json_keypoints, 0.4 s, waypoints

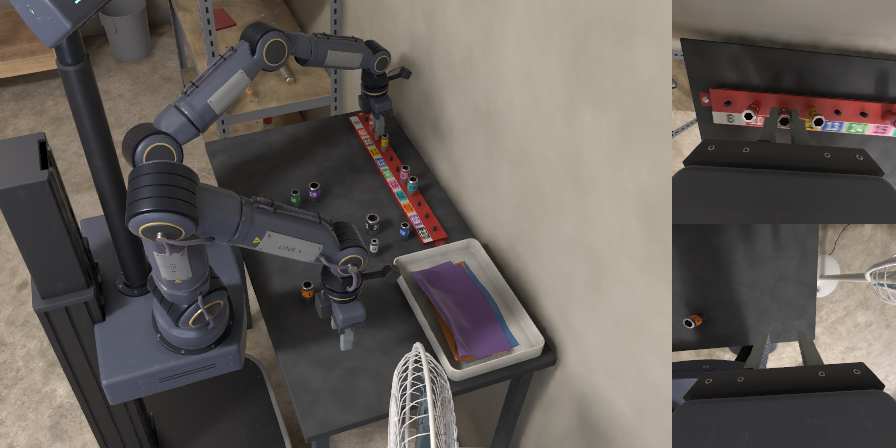R 309 -323 169, 0 0 -100, -1 -100 0, 40. L 657 367 53, 10 0 -99, 0 -100 0, 16. Base. Camera 44 -1061 1225, 23 67 -70, 94 -33 0
{"right": {"points": [308.9, -322.5, 288.8, 308.8, -292.7, 168.7, 308.2, -353.0, 168.9]}, "left": {"points": [644.7, 367.0, 172.3, 656.8, 348.8, 52.9, 656.8, 384.9, 52.9]}, "base": [0.0, 0.0, 0.000]}

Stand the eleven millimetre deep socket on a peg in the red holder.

{"right": {"points": [308.9, -322.9, 288.7, 308.9, -292.9, 168.7, 308.3, -353.2, 168.8]}, "left": {"points": [644.9, 366.9, 166.6, 656.9, 352.6, 47.2, 656.9, 381.1, 47.2]}, "base": [0.1, -0.1, 0.000]}
